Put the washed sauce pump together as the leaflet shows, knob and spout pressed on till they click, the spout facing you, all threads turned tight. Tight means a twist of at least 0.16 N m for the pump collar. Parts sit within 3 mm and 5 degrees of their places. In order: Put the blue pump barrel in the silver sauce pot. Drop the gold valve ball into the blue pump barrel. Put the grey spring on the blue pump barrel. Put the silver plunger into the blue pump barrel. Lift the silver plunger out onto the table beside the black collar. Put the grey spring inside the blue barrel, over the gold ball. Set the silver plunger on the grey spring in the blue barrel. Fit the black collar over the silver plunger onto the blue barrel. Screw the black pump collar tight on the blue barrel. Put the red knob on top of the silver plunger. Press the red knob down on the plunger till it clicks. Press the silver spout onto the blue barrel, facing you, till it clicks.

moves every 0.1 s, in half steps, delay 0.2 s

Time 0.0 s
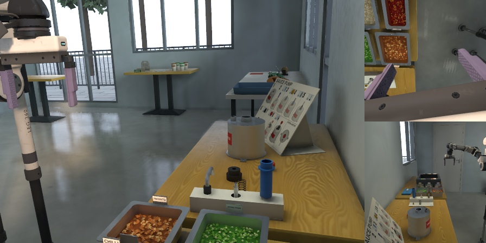C514 R430526403499600498400499506110e341484404

hold
R500494500
R500480500e500482500
R500466500e500466500
R500462500e500458500
R500474500e500470500
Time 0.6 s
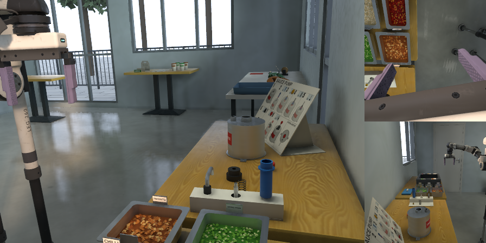C514 R430523403499600498400499506110e342483404

R500488500
hold
hold
hold
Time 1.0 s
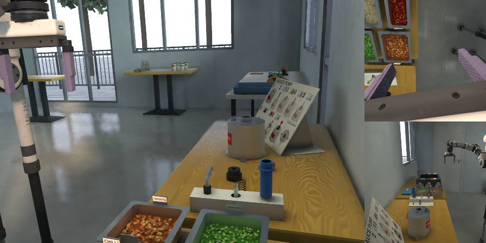C514 R430519403499600498400499506110e341477404

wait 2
Re503512493
Re508536481
Re513550476
Re512540482
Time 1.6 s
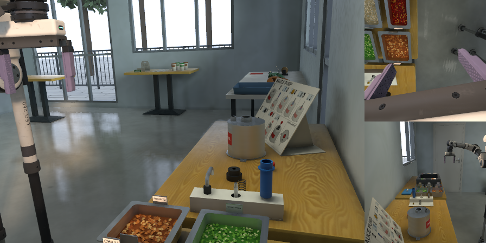C514 R430519403499600498400499506110e342477404

hold
hold
hold
hold
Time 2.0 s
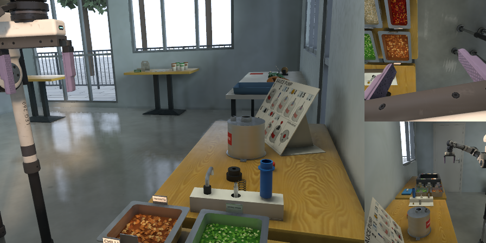C514 R430519403499600498400500506110e344485400

B501503502
B504507505
B507513509
B509517512
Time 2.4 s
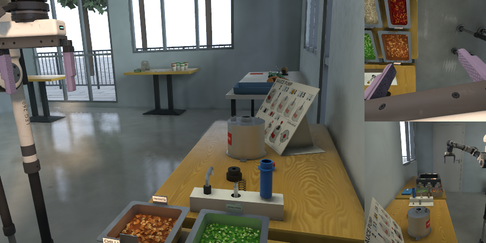C514 R430519404499600498400500505110e344485400

B511522515
B513527518
B515531521
B517535524
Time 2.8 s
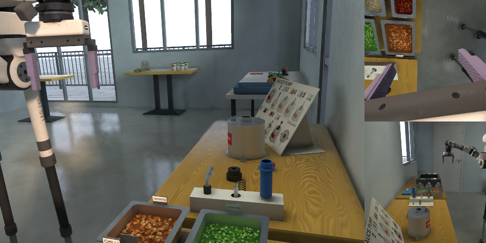C514 R440519413499600498400500502110e353485406

B519538526
B520541528
B521543529
B521545531
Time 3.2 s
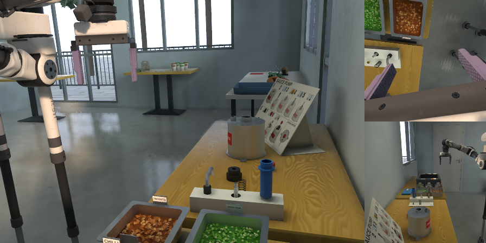C514 R459519433500600498400499495110e371485419

B522547532
B522547532
B523547532
B522547532
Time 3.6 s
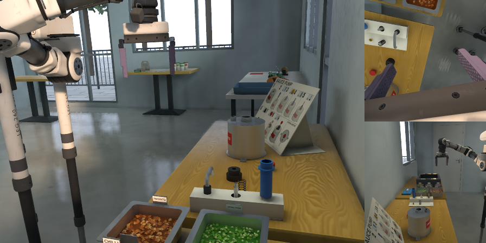C514 R480519461500600498401499486110e393485438

B522546531
B521544530
B520542529
B519539527
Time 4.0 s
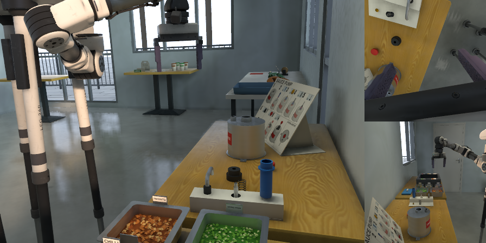C514 R499519490500600498403499477110e415485460

B518536525
B516533522
B514529520
B512524517
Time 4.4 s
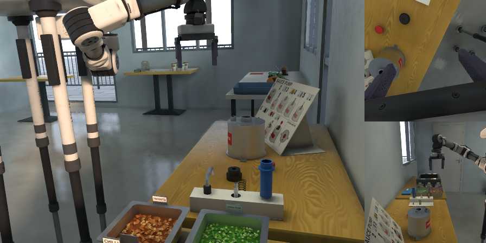C514 R513519516500600498405499470110e431485481

B510519514
B507515510
B505510506
hold
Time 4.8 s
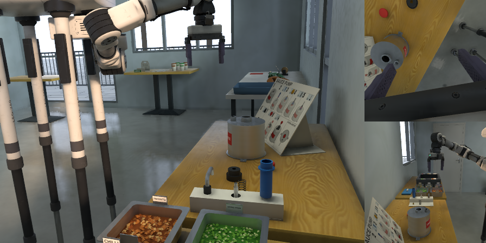C514 R520519532500600498406499466110e441485494

hold
hold
hold
hold
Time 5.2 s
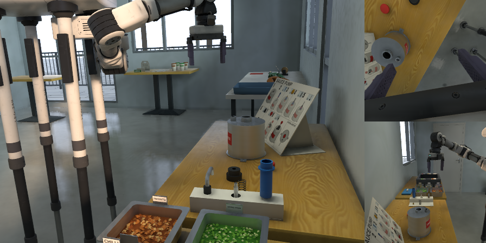C514 R521519535500600498406499465110e444485498

hold
hold
R507510475493498497500
R514524448485496493500
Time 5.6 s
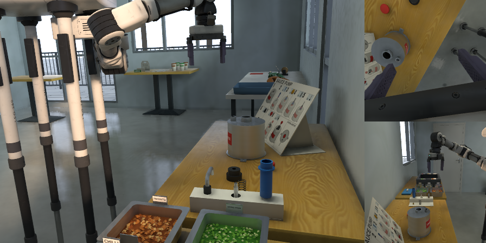C514 R521519535500600498406499465110e443485498

R522542421476494489500
R525554405472492488500
R526560397468490486500
R528562395467490483460
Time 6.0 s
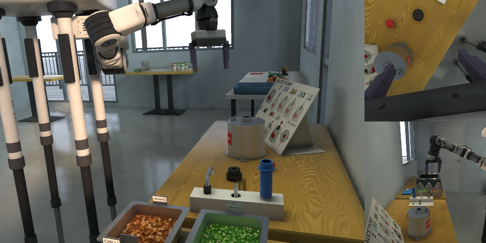C514 R524525523505599486407500462110e441486497

R528562395467490483460
R528562395467490483460
R526562395467490481500
R528562397469490482460
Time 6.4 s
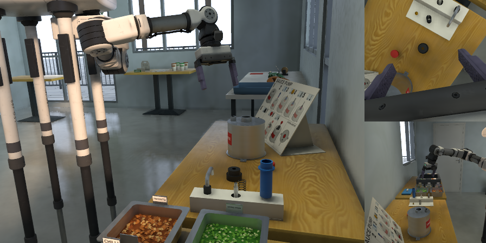C514 R529537502516592466410500456106e435491495

R528560397469490482473
R528560397469490482500
R526560399469490480500
R525560401469490480500
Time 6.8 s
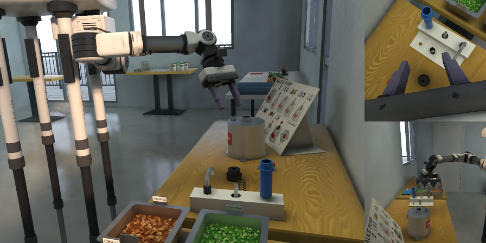C514 R535550481530580448413500450057e430498493

R524556409471492480500
R522548419475492483500
R518536438480494486500
R511526455486496489500
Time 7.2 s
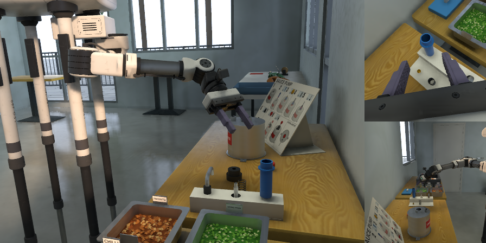C514 R539561462542564436417500445057e426509492

R507514477
hold
hold
hold
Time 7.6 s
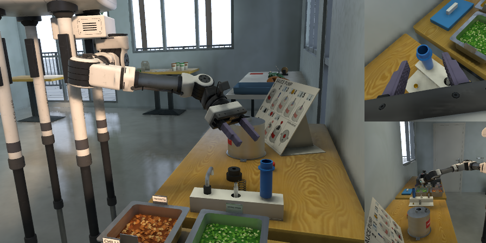C514 R541566454547556432418500443057e425516492

R510512490
R521524478
R531536467
R535538466e538518501
R533538466
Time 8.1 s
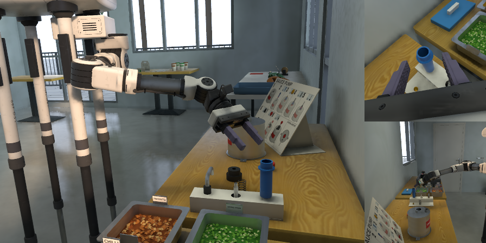C514 R544569451547556432418500443057e427518492

R528530469
R521524476
R514518480500500498467
R509510487
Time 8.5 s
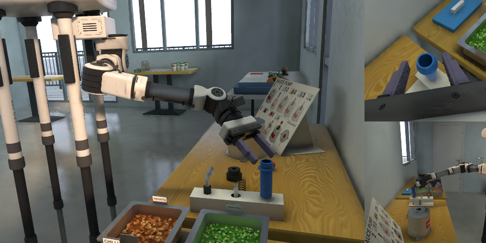C514 R550576445547556432418500443057e434522492

hold
hold
R500500500
hold
